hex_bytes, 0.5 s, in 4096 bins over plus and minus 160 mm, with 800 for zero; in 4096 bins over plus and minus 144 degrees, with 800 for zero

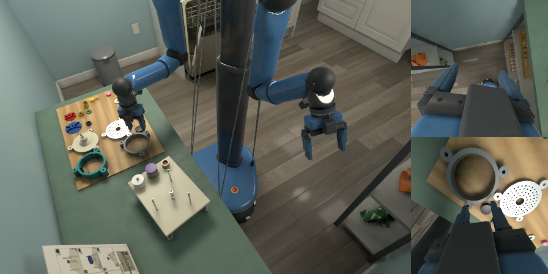R -337 854 763, 1 100 -1, -99 1 11, 50. L 344 662 474, 21 88 -42, -97 15 -19, 94. Base. Camera 930, -3 78 63, 100 4 0

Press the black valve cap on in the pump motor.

63388C9158008017F87F1800800800800800800000800800800
